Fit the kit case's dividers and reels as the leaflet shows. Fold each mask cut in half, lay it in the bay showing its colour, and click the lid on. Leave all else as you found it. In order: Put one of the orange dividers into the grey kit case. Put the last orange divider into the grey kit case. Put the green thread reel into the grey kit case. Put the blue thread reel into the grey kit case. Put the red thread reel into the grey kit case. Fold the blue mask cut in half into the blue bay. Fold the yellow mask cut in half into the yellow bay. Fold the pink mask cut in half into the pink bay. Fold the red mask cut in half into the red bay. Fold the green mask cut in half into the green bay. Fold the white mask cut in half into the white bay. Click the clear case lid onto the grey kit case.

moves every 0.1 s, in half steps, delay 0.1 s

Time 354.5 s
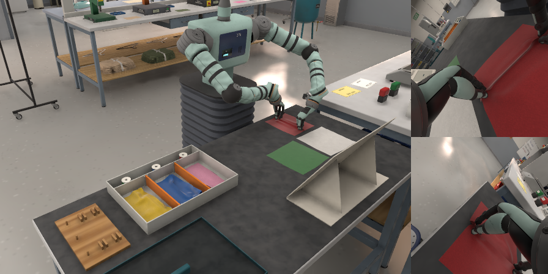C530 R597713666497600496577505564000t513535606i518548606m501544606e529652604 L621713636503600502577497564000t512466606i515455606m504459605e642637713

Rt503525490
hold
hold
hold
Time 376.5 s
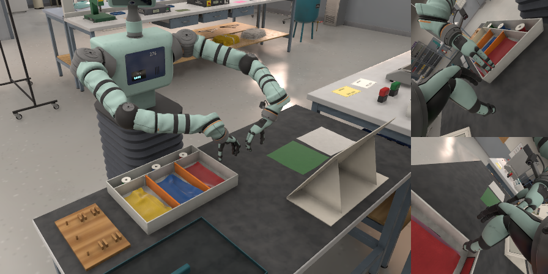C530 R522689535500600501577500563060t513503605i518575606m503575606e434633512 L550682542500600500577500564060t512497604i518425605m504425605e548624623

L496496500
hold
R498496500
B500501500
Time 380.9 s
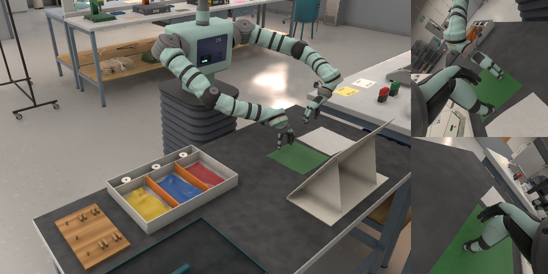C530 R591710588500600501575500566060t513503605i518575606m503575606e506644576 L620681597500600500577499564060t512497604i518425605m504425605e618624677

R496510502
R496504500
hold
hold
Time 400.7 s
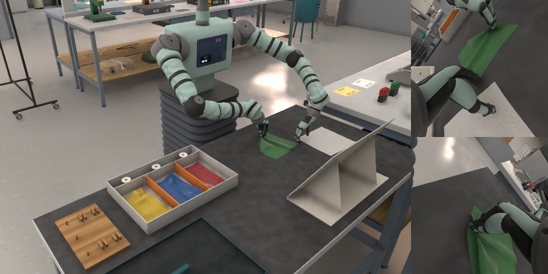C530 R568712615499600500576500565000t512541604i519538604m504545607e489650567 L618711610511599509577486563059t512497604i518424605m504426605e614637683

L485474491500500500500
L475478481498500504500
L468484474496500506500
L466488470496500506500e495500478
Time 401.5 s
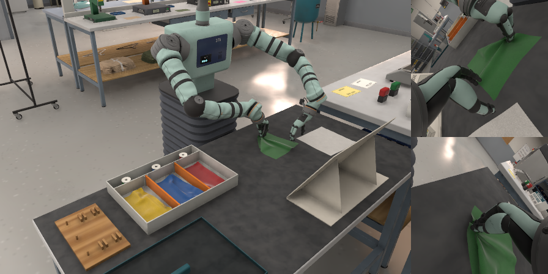C530 R568712615499600500576500565000t512541604i519538604m504545607e489650567 L608705601505600505577493563059t512497604i518425605m504425605e614635679

L488494493
hold
hold
hold
L492498494498498500500t500499500
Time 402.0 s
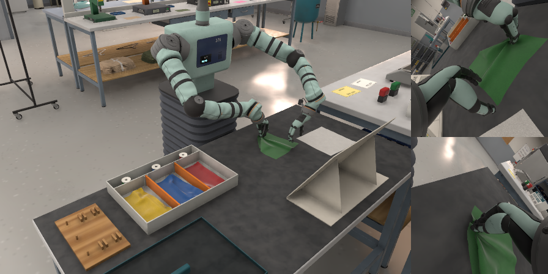C530 R568712615499600500576500565000t512541604i519538604m504545607e489650567 L606705599505600505577493563059t512497604i518425605m504425605e614635677

L483498489t501491500i500505500m500503500
L477498485498496502500t500497500i500502500m500502500
L471498480498494502500t500494500i500503500m500502500
L462500474496494504500t501484498i500511499m500507499
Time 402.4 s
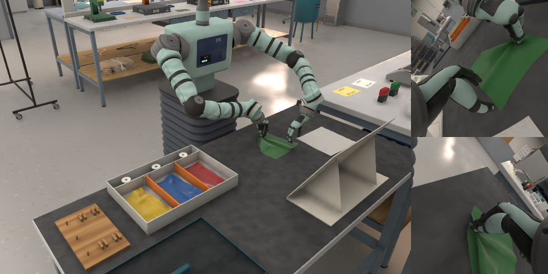C530 R568712615499600500576500565000t512541604i519538604m504545607e489650567 L604705597504600503576495565052t513492604i518428605m504427605e613636676

L456500471494492504500t500501500i500501500m500502500
L456502471496492504500
L460506472496492504500
L473514482
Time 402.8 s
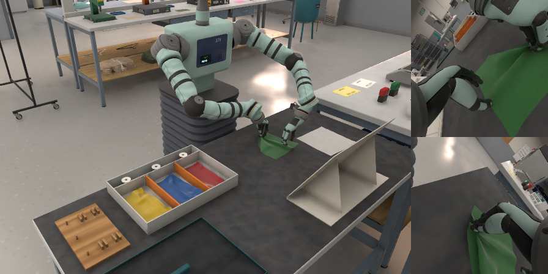C530 R568712615499600500576500565000t512541604i519538604m504545607e489650567 L595706590500600501572499569045t513488604i518431605m504430605e611638672

L483520491498498500500
L492520496
L496516500
L498508502
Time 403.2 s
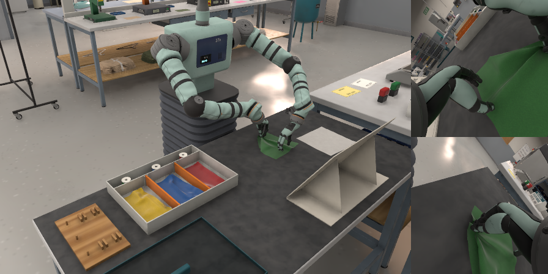C530 R568712615499600500576500565000t512541604i519538604m504545607e489650567 L591711587499600500571501571051t513492604i518429605m504429605e608642670

hold
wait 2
L498498502
L498502502
L498504500
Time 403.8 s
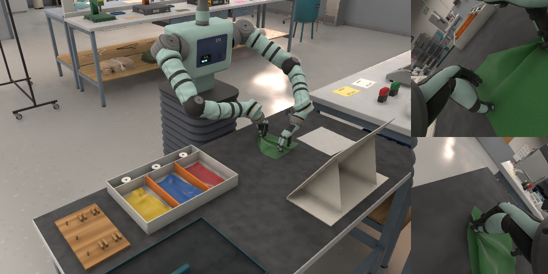C530 R568712615499600500576500565000t512541604i519538604m504545607e489650567 L591712587499600499571501571051t513492604i518429605m504429605e607643670

L498504500
L498504502
L498504502
L498506502
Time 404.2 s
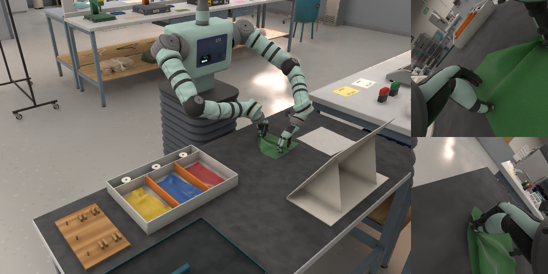C530 R568712615499600500576500565000t512541604i519538604m504545607e489650567 L591713587499600499571501571051t513493604i518429605m504429605e607643670

hold
Lm499499500
L498504502t500499500
hold
Lm500499501
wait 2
Lt501491500i500510500m500510500
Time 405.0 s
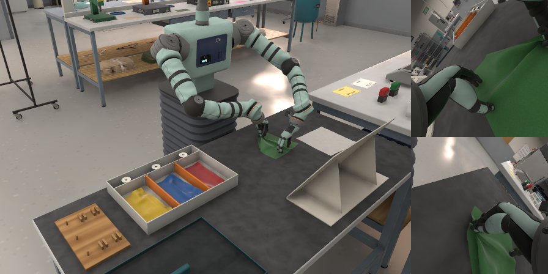C530 R568712615499600500576500565000t512541604i519538604m504545607e489650567 L591713587500600499571501571052t513493604i518429605m503429605e607644669

hold
Lm500509500
hold
hold
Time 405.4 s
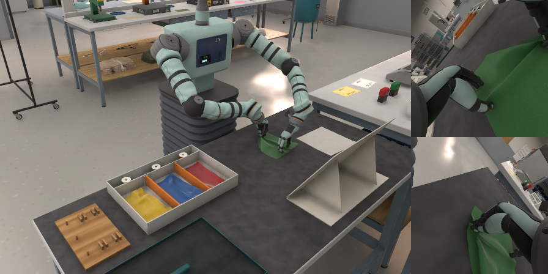C530 R568712615499600500576500565000t512541604i519538604m504545607e489650567 L591713587499600499571501571041t513490604i518438605m503434605e606644669

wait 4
Lt502487500i500508500m500510500
hold
Lm500510500
Lt501492500m500510499
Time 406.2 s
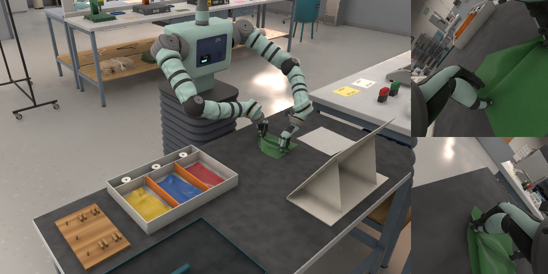C530 R568712615499600500576500565000t512541604i519538604m504545607e489650567 L591713587499600499571501571029t514482605i518445606m503438606e607644669

hold
hold
hold
Lt500497500
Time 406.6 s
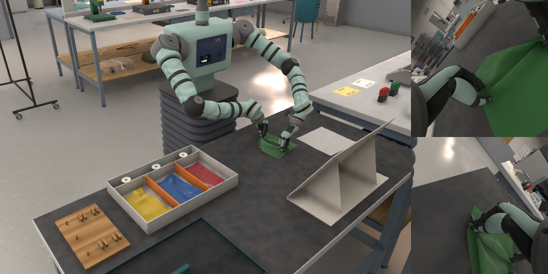C530 R568712615499600500576500565000t512541604i519538604m504545607e489650567 L591713587499600499571501571019t515477605i517446605m503445606e607644669

hold
Lt499498500
Lt499499499
Lt498499499
hold
L498504502502500498500t499500500
L498504502504500496500
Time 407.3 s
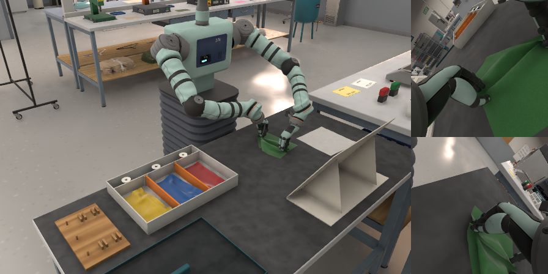C530 R568712615499600500576500565000t512541604i519538604m504545607e489650567 L591713587499600499571501571017t514476604i517446605m503447605e607643669

L500502502504500496500t501500500
hold
hold
hold
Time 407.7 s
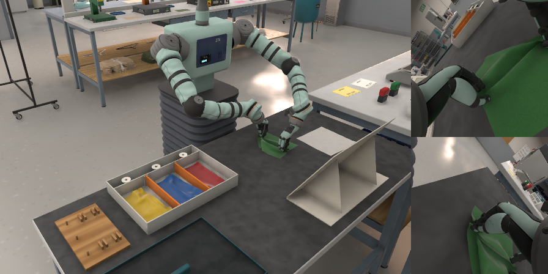C530 R568712615499600500576500565000t512541604i519538604m504545607e489650567 L591713587502600501571498571017t515476604i518447605m503447605e607643669

Lt500495500i500506500m500506500
Lt500493501i500507500
hold
L500504504
hold
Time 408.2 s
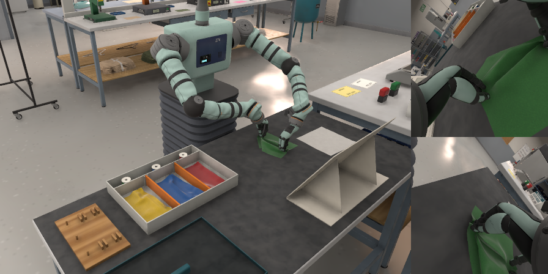C530 R568712615499600500576500565000t512541604i519538604m504545607e489650567 L591713587501600501571498571008t515471605i518450606m503452606e607643669

hold
hold
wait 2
Lt498493500i500506500m500505500
hold
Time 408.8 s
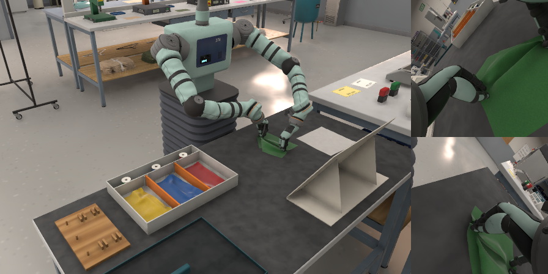C530 R568712615499600500576500565000t512541604i519538604m504545607e489650567 L591713587502600502571498571004t515469605i518453605m503452605e607642669

Lt498492499i500507499m500505500
Lt499497498i500506498m500506500
Lm500506499
Lt500485496i499506498m501503498
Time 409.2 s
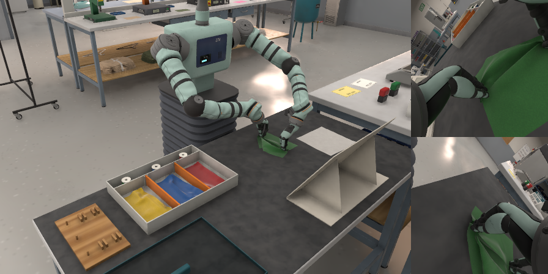C530 R568712615499600500576500565000t512541604i519538604m504545607e489650567 L591713587502600502570497571000t514467606i518458605m503457606e607642669

Lt501477493i499509496m501503497
Lt502471489i498513494m501504496
hold
hold
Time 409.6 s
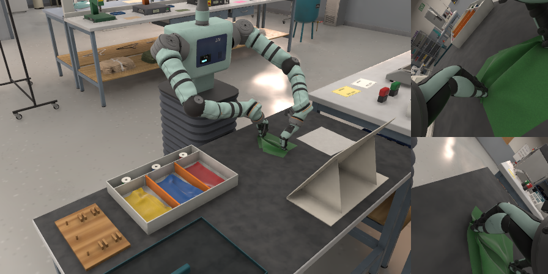C530 R568712615499600500576500565000t512541604i519538604m504545607e489650567 L591713587502600502571497571000t513464605i519459605m504461604e607642669

Lm500503499
hold
hold
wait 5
R498492500500502498500 L498496498
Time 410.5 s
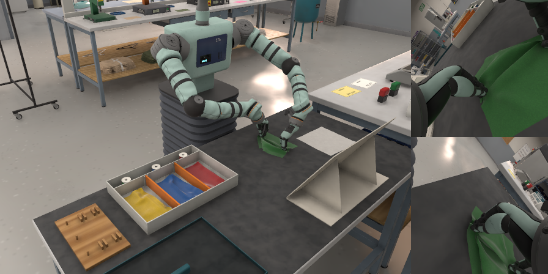C530 R568712615499600500576500565000t512541604i519538604m504545607e489650567 L591713587502600502571497571000t511461605i518459605m503461603e607643669

R498486500 L498488498498502500500
R498482500 L498480498498504502500t504479491
R498482502500502500500 L498478500
R498482502 L498478502500502500500
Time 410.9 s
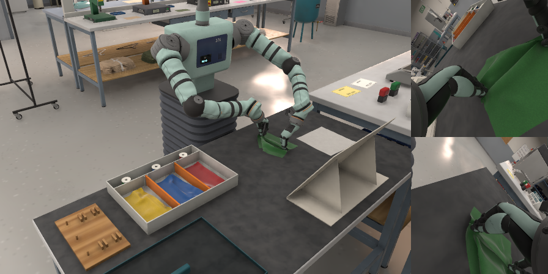C530 R568710615500600500576500565000t512541604i519538604m504545607e488649566 L591711587501600501572498570000t511460604i518460605m503461604e607642669

R498484502 L498478502498504500500
R498484502 L498480500
R498484500500502500500 L500480498500502502500
R498484500 L500478498500502502500t502503500i499499500m500497502
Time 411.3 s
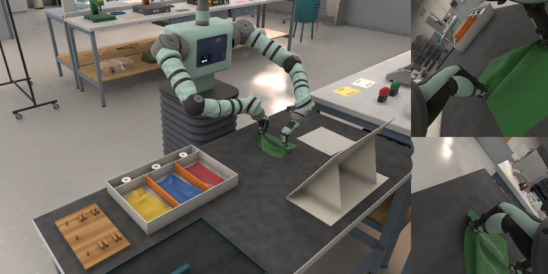C530 R568707615500600500577500564000t512541604i519538604m504545607e488648565 L591707587501600500573499568000t511460604i518460605m503461604e609640669

R496484500500502498500 L498480500
L498488500498502500500t501503500i500499501
L498494500t500500499i500502500
Lt500499499
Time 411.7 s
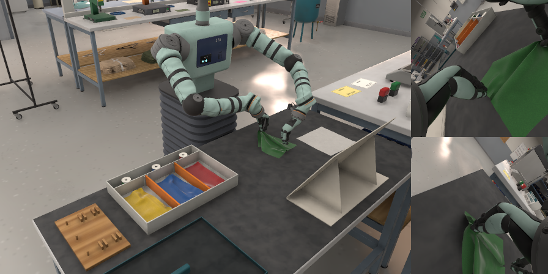C530 R568704615501600500578499563000t512541604i519538604m504545607e488647564 L591704586500600500574500567000t512463605i518457606m503460604e609639670

hold
Lt500498499i500502499
Lt500497499
Li500503499
hold
Lt500498499m499498501
L498498502t500504500i501497501m499492502
L498500504t499518501i501484502m499482502
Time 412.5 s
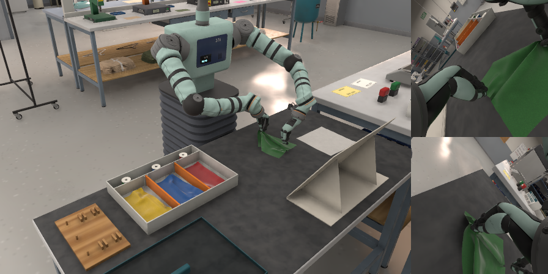C530 R568704615501600500578499563000t512541604i519538604m504545607e488647564 L591704586500600499574501567000t512463604i519457606m503460604e609639670

L496500506502498500500t500527500i502476501m499472502
L496502506t500526500i499476500m500476500
L496504506500498500500i499484498m501485499
L496506508i498492498
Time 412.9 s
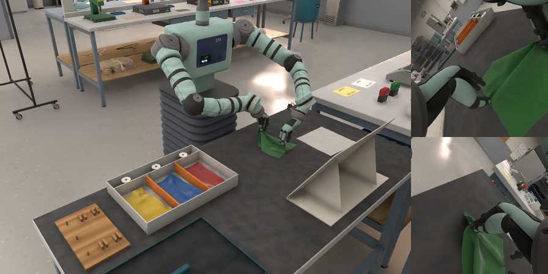C530 R568704615501600500578499563000t512541604i519538604m504545607e488647564 L591705587500600500574500568036t512484605i520437607m502435607e609639670

L496506508500498500500t500503500
L496506508500496500500
L498506508t501499501i499500500
L498508506500498498500t501499500
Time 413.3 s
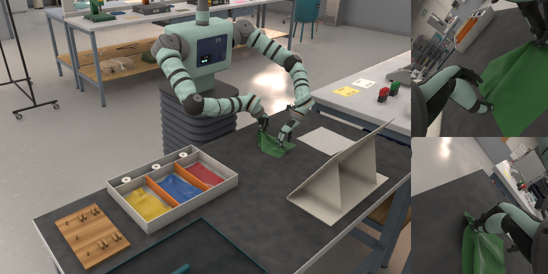C530 R568704615501600500578499563000t512541604i519538604m504545607e488647564 L591707589500600500572500569051t512492604i519430605m503430606e610640672

L498508504
L496508504
L498508502
L498508502
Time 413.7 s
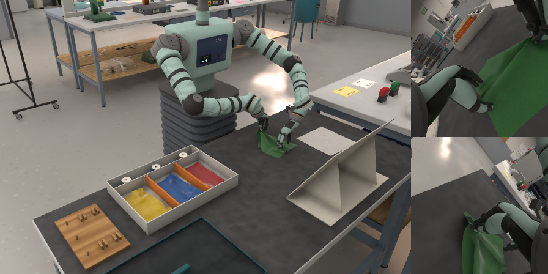C530 R568704615501600500578499563000t512541604i519538604m504545607e488647564 L591709590500600500571500570049t512491604i518430605m503430606e609641672

L498506502
L498506500
L496504500
hold
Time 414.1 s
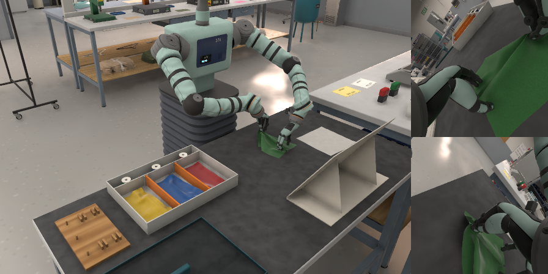C530 R568704615501600500578499563000t512541604i519538604m504545607e488647564 L591712590500600500572500570049t512491604i518430605m503430606e608643672

L498498502
hold
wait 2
L498500500
L498502500
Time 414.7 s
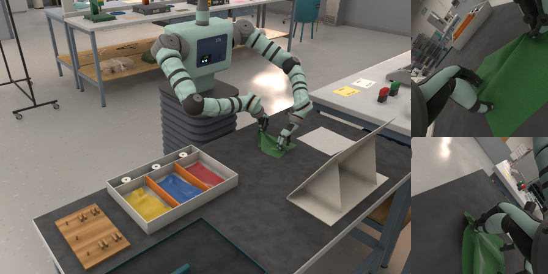C530 R568704615501600500578499563000t512541604i519538604m504545607e488647564 L591712590500600500571500570049t512491604i518430605m503430606e608643672

L498502502
L498502502
L498502500
L498504502m501501500
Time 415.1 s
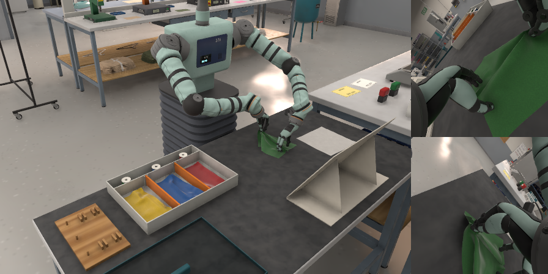C530 R568704615501600500578499563000t512541604i519538604m504545607e488647564 L591713590500600500571500570049t512491604i518430605m503430605e608644672

L498502502502500500500
hold
hold
hold
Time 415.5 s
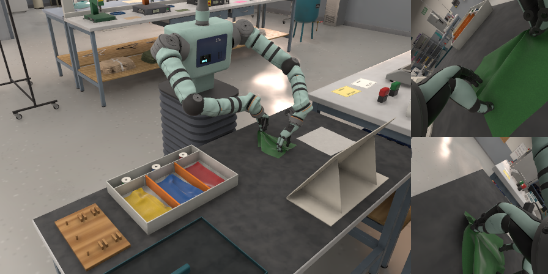C530 R568704615501600500578499563000t512541604i519538604m504545607e488647564 L591713589500600500571500570049t512491604i518430605m503430605e607644672

hold
Lt498511500
L498502502t498509501
Lt498509501
Lt498509499
Lt499509499
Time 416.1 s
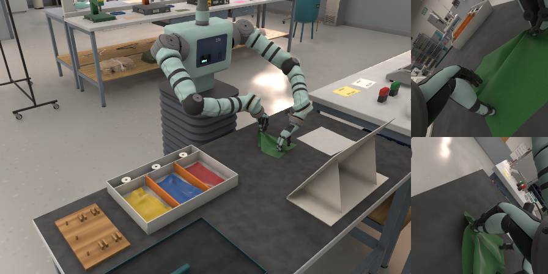C530 R568704615501600500578499563000t512541604i519538604m504545607e488647564 L591713589500600500571500570057t511500605i518430605m503430605e607644672

hold
hold
hold
hold
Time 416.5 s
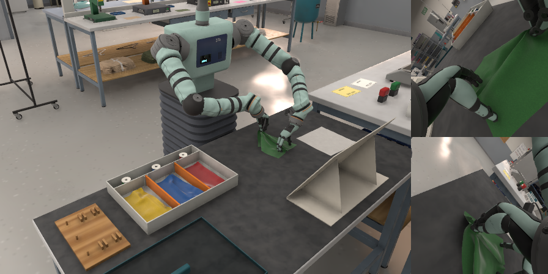C530 R568704615501600500578499563000t512541604i519538604m504545607e488647564 L591713589500600500571500570066t510508604i518430605m504430605e607644672

L498502502500500500500
hold
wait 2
Li500493500m500486500
Li499492500m500484500
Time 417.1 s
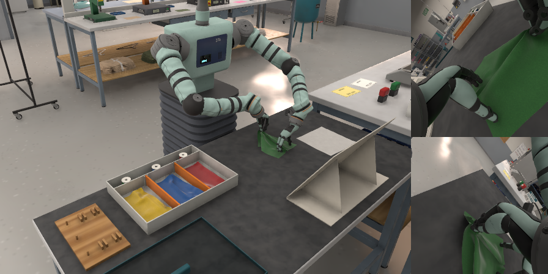C530 R568704615501600500578499563000t512541604i519538604m504545607e488647564 L591713589499600499571501570066t510508604i518430605m504430605e607644672

L498502502m500484500
Li500493500m500486499
Li500495500
Li500495500m500490500
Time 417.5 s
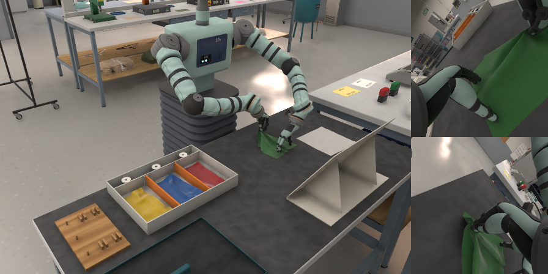C530 R568704615501600500578499563000t512541604i519538604m504545607e488647564 L591713590499600499571501570076t510508604i517421606m504418605e607644672

R498496500 Li500495499m500493500
Li500494499m500496500
Li500493499m500497500
Li500495499
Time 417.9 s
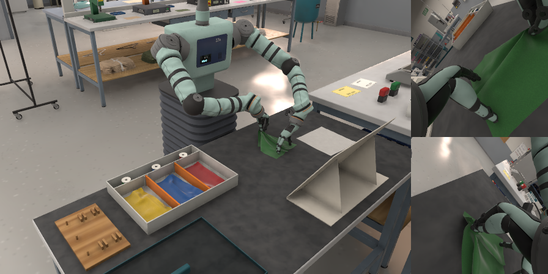C530 R568704615501600500578499563000t512541604i519538604m504545607e488647564 L591714590499600500571501570081t510509604i517418605m504410605e607644672

Li500496499
Li501495499
Li501497499
Li500497499
Li500498499
hold
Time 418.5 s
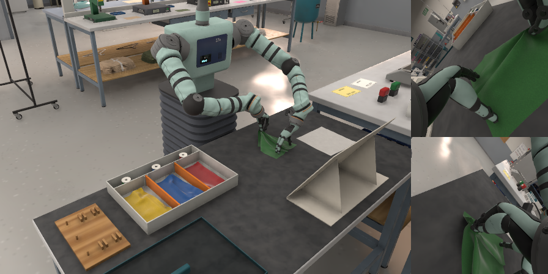C530 R568704615501600500578499563000t512541604i519538604m504545607e488647564 L591714590499600499571501570081t510509603i518411604m504410605e607644672

Li500499500
hold
Li500499500
hold
hold
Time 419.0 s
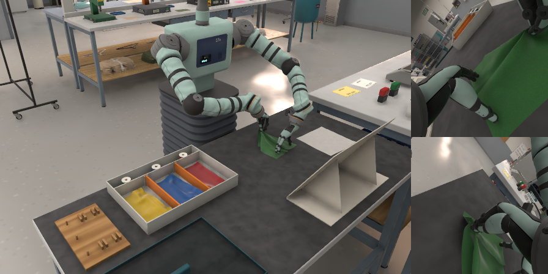C530 R568704615501600500578499563000t512541604i519538604m504545607e488647564 L591714590499600499571501570081t510509603i518408603m504410605e607644672

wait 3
L496498500498500504500
L498496502494500508500
L500494502492500508500
L498494502492500508500
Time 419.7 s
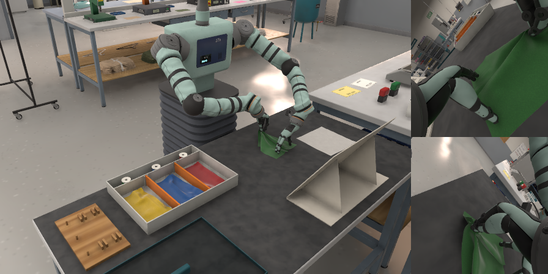C530 R568704615501600500578499563000t512541604i519538604m504545607e488647564 L591713590495600497571505570081t510510603i518408603m504408605e607645673

L498496502
L498498502498500502500
hold
hold
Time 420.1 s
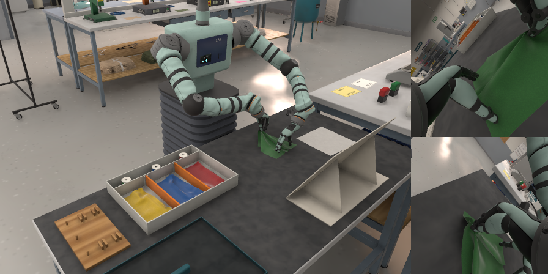C530 R568704615501600500578499563000t512541604i519538604m504545607e488647564 L591713590492600494571509570081t510510603i518408603m504408605e607646675

L500496504
L502496506
L507498510
L509498511
L509498511
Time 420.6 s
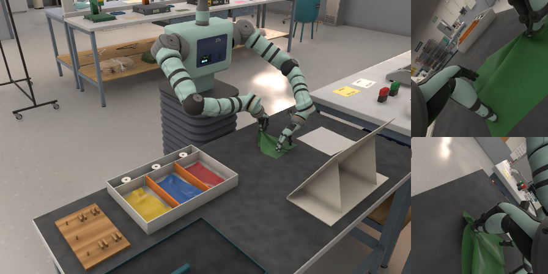C530 R568704615501600500578499563000t512541604i519538604m504545607e488647564 L592713591492600494571510570081t510508604i518408603m504408605e607646676

L507498512
L507498510t500501500
L504498508
Lt501502499
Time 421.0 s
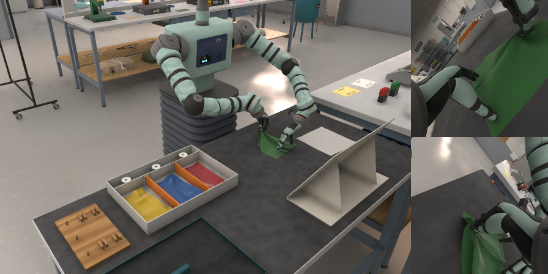C530 R568704615501600500578499563000t512541604i519538604m504545607e488647564 L594713593492600494571510570081t510507604i518408603m504408605e608646678

Lt502504499
Lt502505498
Lt501503499
L498496502t500501500
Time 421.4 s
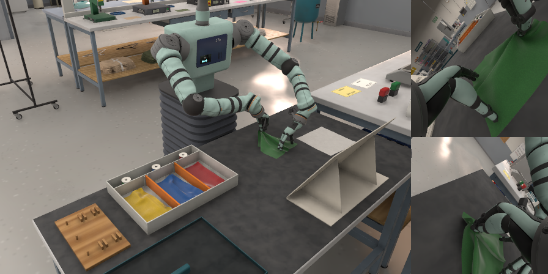C530 R568704615501600500578499563000t512541604i519538604m504545607e488647564 L594713593492600494571510570081t510508604i518408603m504408605e608646678

L498490500
L496484498t499499500
L492480494502500498500
L487480491504500496500
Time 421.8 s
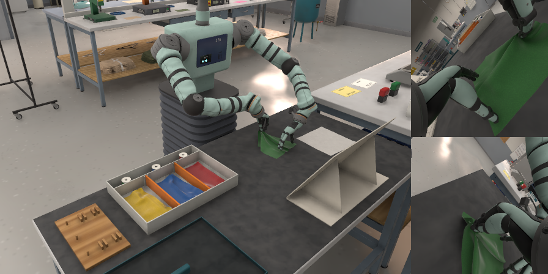C530 R568704615501600500578499563000t512541604i519538604m504545607e488647564 L594711593492600494571510570081t510509603i518408603m504408605e609645678

L485484489506500492500
L483490489505500490500
L485490489506500492500
L490494493506500496500
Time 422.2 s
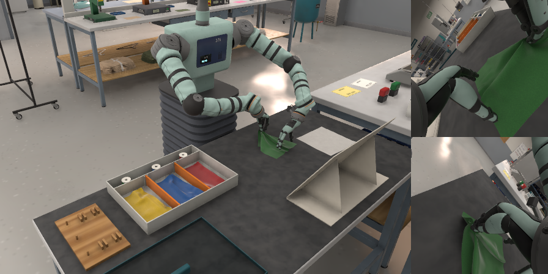C530 R568704615501600500578499563000t512541604i519538604m504545607e488647564 L592709591498600498571503570081t509508603i518408603m504408605e610642675

L494496496502500498500
hold
L498496502
hold
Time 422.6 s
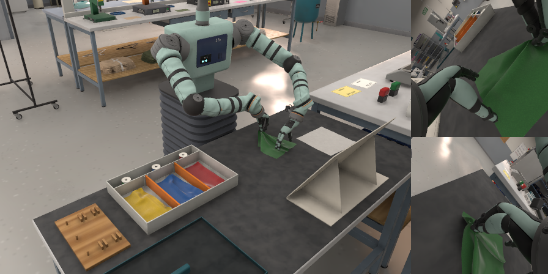C530 R568704615501600500578499563000t512541604i519538604m504545607e488647564 L591708590500600500571500570081t509508603i518408603m504408605e609641673

Lt502492501i500506502m500507500
Lt503482502i500505502m500516502
Lt503482501i500510503m500516501
Lt502485500i500509502m500516500
